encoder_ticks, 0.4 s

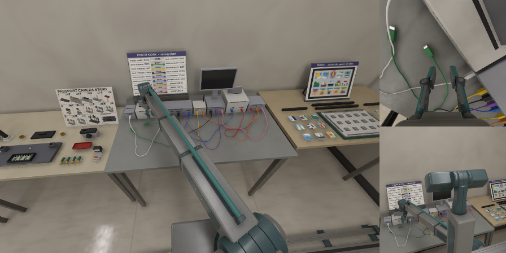R joints -25 90 201 207 1 -88 -29, 845 368 930, 2 3 -100, 80 -60 0, 31. Torso joints 669. Base. Camera 34 162 1659, 68 -7 -73, -10 -100 0
1769,3071,201,207,2060,1048,1721,31,669,0,0,2048

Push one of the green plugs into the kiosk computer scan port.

1747,3070,205,210,2066,1044,1505,31,669,0,0,2048
